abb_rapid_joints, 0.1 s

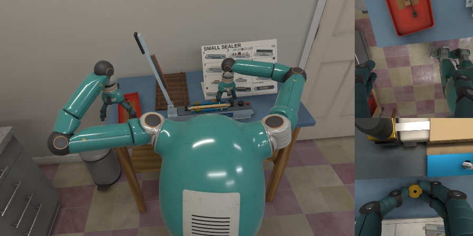R joints 119 56 -74 105 100 -91 -23, 484 -79 20, -1 1 -100, -16 99 1, 15, tips 0 -16 145, 12 16 146, -12 15 147. L joints 126 147 -54 136 -45 115 -60, 184 404 173, 0 0 -100, 0 -100 0, 126, tips 0 75 145, 12 -74 147, -12 -74 147. Torso joints 353. Base. Camera -548 11 826, 74 13 -66, 11 -99 -8
T_ROB_R: MoveAbsJ [119.1,55.6,-73.8,104.9,99.7,-91.0,-23.1], vmax, fine, tool0;
T_ROB_R: g_MoveTo 14.7;
T_ROB_R: Set_thumb [0.0,-16.1,144.6];
T_ROB_R: Set_index [11.5,16.1,146.3];
T_ROB_R: Set_middle [-11.5,15.2,146.6];
T_ROB_L: MoveAbsJ [126.5,146.7,-54.3,136.5,-44.8,115.2,-60.4], vmax, fine, tool0;
T_ROB_L: g_MoveTo 126.1;
T_ROB_L: Set_thumb [0.0,75.1,145.5];
T_ROB_L: Set_index [11.5,-74.0,146.6];
T_ROB_L: Set_middle [-11.5,-74.0,146.6];
Set_torso [353.0];
Set_base [0.0,0.0,0.0];

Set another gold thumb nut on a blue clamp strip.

T_ROB_R: MoveAbsJ [121.7,55.8,-72.6,104.3,102.2,-93.1,-22.7], vmax, fine, tool0;
T_ROB_R: g_MoveTo 0.0;
T_ROB_R: Set_thumb [0.0,-8.9,141.8];
T_ROB_R: Set_index [11.5,10.3,144.3];
T_ROB_R: Set_middle [-11.5,8.2,144.4];
T_ROB_L: MoveAbsJ [126.5,146.8,-54.3,136.5,-44.8,115.2,-60.4], vmax, fine, tool0;
Set_base [-0.1,0.1,0.0];
